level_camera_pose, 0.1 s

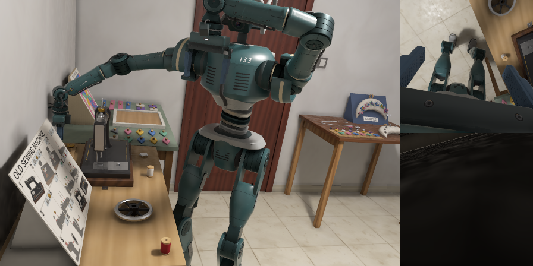R -567 590 1445, 0 100 -1, -22 1 98, 15. L 35 155 1006, 0 100 0, -89 0 46, 110. Base. Camera 641, 4 32 95, 99 -13 0
R358648611500600499478501598015 L509539502500600500411500546110 B500500500

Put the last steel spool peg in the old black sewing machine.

R358647611500600499478501598000
